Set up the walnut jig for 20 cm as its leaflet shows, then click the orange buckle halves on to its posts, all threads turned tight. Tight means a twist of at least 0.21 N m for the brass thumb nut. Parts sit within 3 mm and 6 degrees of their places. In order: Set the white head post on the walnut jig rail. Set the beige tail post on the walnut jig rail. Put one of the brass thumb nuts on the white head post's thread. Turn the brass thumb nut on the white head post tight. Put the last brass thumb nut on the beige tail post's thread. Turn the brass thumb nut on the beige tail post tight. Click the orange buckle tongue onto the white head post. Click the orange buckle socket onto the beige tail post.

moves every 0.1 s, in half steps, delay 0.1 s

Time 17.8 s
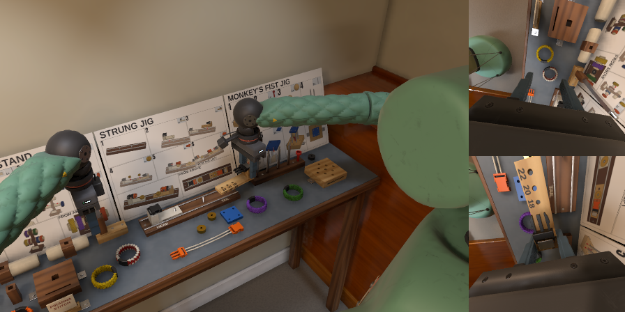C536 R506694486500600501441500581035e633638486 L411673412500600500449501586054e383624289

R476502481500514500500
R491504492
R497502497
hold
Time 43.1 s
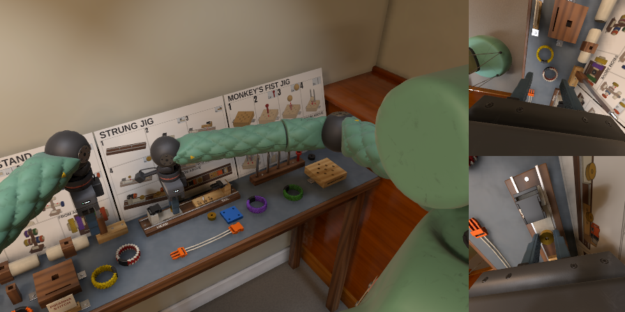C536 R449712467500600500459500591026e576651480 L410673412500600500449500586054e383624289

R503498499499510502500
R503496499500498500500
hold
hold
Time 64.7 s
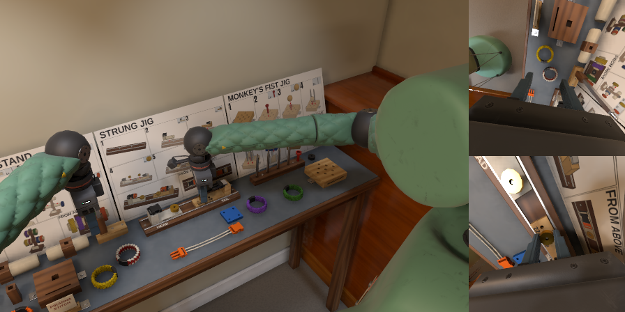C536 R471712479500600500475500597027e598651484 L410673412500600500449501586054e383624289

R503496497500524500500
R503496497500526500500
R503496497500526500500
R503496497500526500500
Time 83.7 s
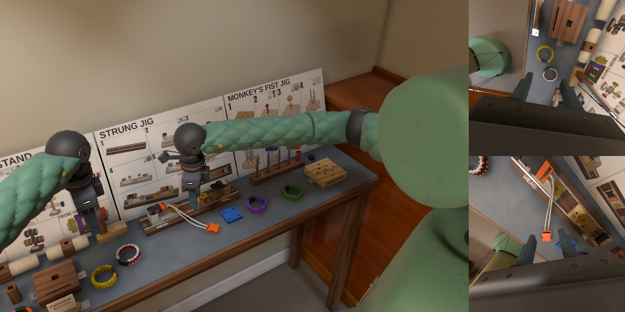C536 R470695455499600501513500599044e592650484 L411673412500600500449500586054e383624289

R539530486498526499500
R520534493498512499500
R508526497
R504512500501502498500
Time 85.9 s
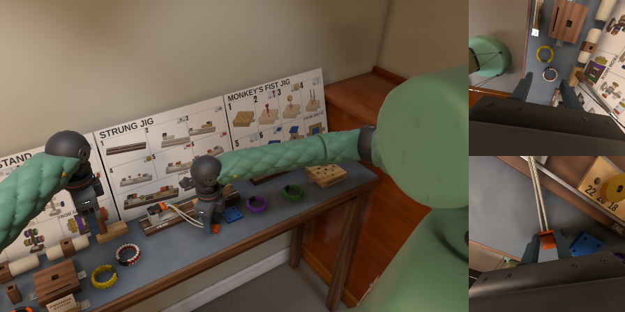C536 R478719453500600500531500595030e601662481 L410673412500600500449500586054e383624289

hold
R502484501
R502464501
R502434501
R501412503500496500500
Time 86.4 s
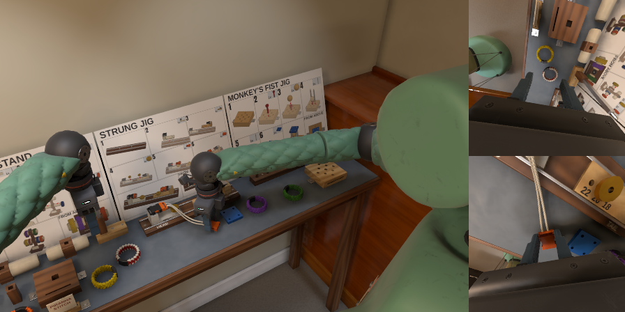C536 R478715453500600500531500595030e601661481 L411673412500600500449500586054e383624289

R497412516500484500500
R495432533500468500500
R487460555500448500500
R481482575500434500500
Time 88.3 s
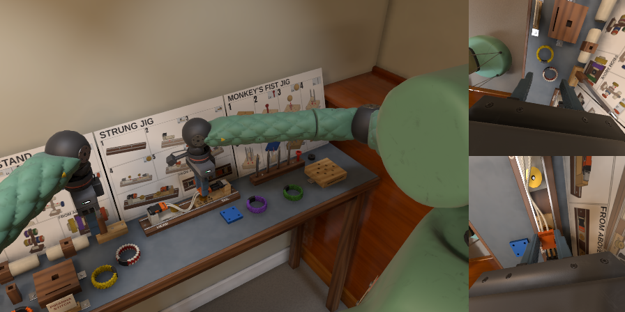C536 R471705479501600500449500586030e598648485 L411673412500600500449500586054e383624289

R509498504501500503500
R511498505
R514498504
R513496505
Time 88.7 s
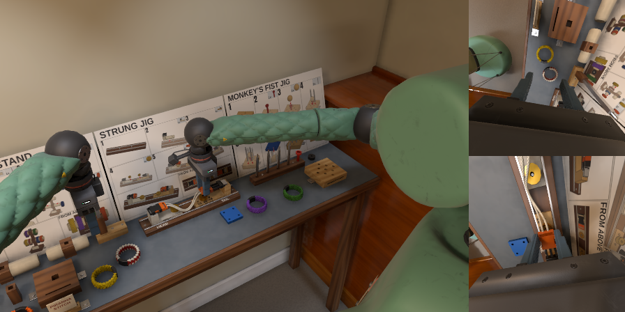C536 R472705480500600500449500586030e600648485 L411673412500600500449500586054e383624289

R513498505
R511498505
R512498503
R511496505
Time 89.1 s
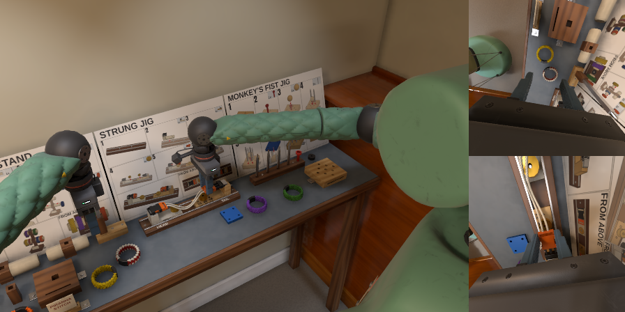C536 R474705481499600500449500586030e602648485 L411673412500600500449500586054e383624289

R513496505
R513496505
R513498505
R513498505
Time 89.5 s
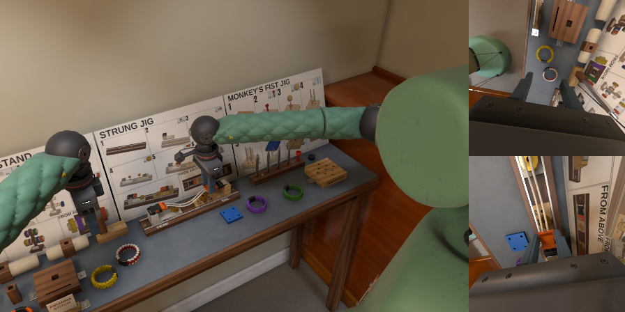C536 R476705482499600500449499586030e604648486 L410673412500600500449500586054e383624289

R515498506
R517498507
R517498507
hold
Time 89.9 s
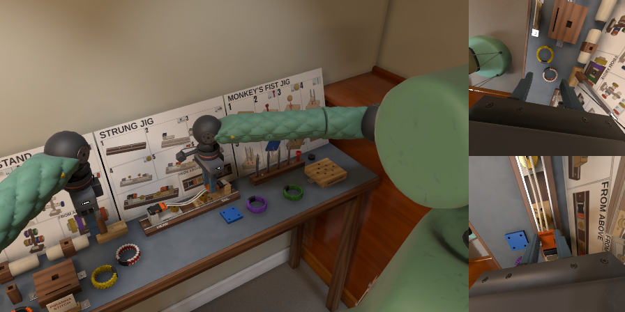C536 R477705483498600500449499586030e605648486 L410673412500600500449500586054e383624288

hold
hold
R504498500
R499498497
R497496497
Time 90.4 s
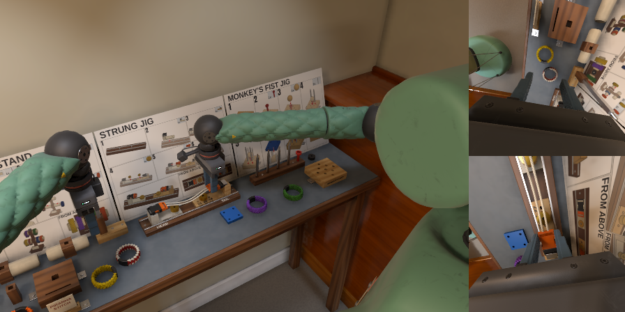C536 R478705483498600500449499586030e606648486 L410673412500600500449500586054e383624289

hold
hold
hold
R502496496500500500513
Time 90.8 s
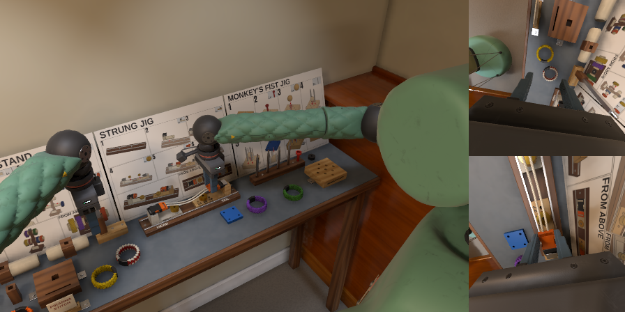C536 R478705483500600500449500586030e605648486 L411673412500600500450500586054e383624289

hold
R500496496
hold
hold
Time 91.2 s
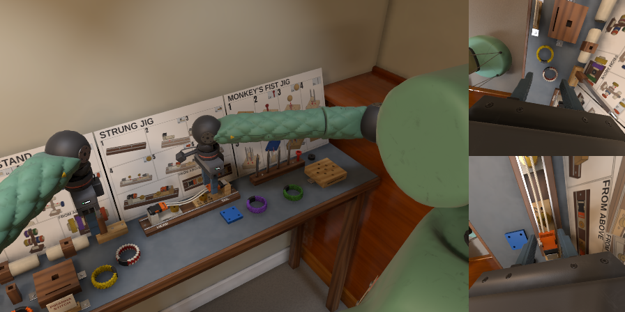C536 R477705483500600500449500586043e604648486 L411673412500600500449500586054e383624289

R502498501
hold
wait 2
R501484498
R503466497
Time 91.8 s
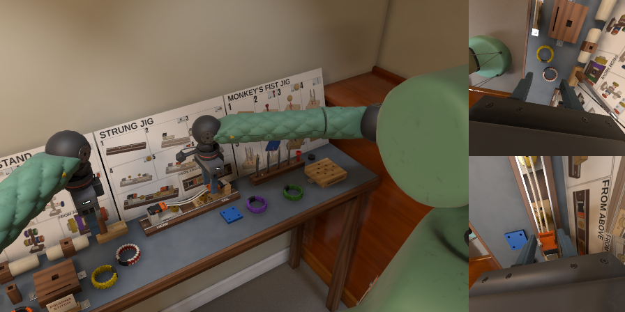C536 R477705483500600500449500586043e604648486 L411673412500600500449500586054e383624289

R504438495
R507418488
R518406468
R530412450e508466508
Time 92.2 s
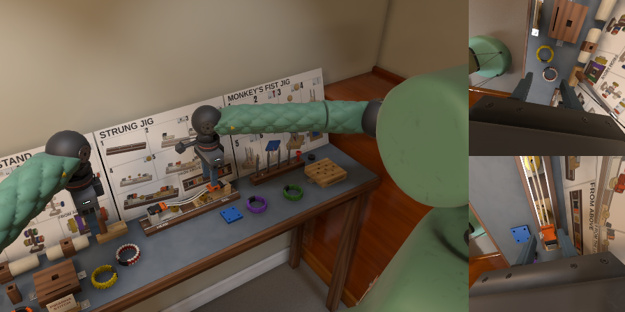C536 R478697482500600500449500586043e605643487 L411673412500600500449500586054e383624289

R533424442
R533440447
R524458460
R516472472
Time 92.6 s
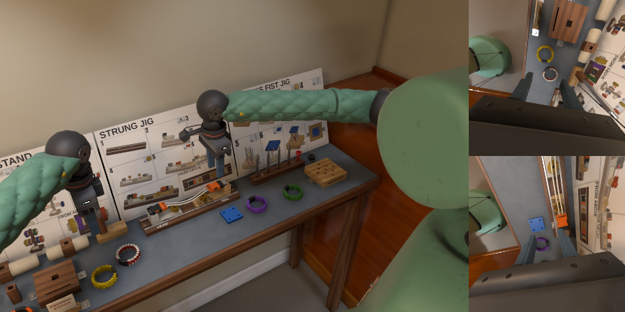C536 R484679471499600501449499586043e609637488 L411673412500600500449500586054e383624289

R509484484
R506492492
hold
hold
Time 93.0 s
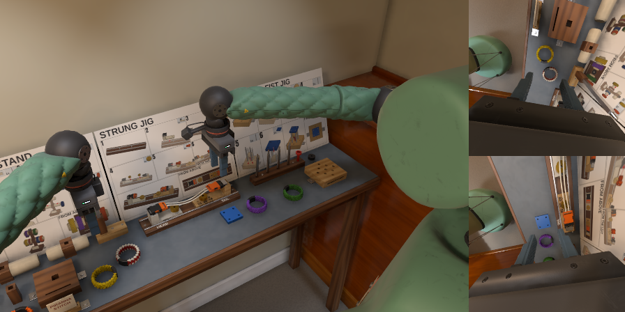C536 R486675468500600500449499586043e610635488 L411673412500600500449501586054e383624289

R503496499
hold
hold
hold
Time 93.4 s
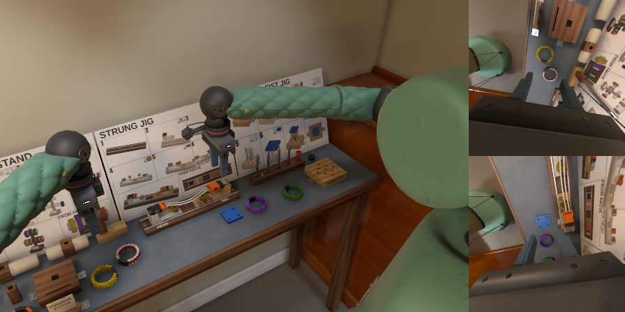C536 R486675468500600500449500586043e610635488 L411673412500600500449500586054e383624289

hold
hold
hold
hold
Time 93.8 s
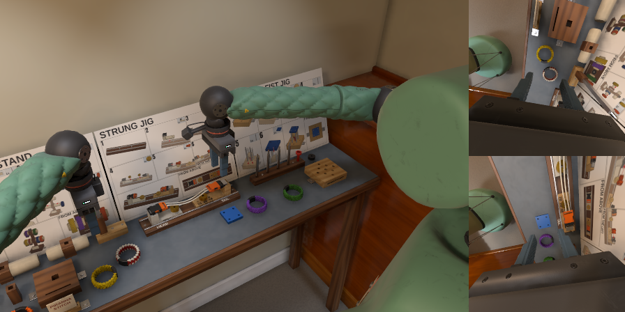C536 R486675468500600500449500586043e610635488 L411673412500600500449500586054e383624289

done
